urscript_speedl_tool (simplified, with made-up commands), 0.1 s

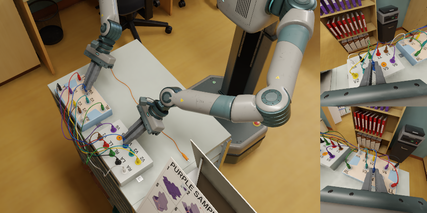R -311 1147 878, -44 71 -55, -78 0 62, 10. L -128 1147 623, -66 71 -26, -37 0 93, 11. Base. Camera 1241, 0 83 56, 100 0 0

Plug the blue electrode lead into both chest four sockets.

right: speedl(in_tool([-0.001, -0.003, 0.004, 0.00, 0.00, 0.00]), a=5)
right: rq_move(255)
left: speedl(in_tool([-0.007, 0.004, 0.002, 0.00, 0.00, 0.00]), a=5)
left: rq_move(254)
set_base([0.000, 0.000, 0.00])
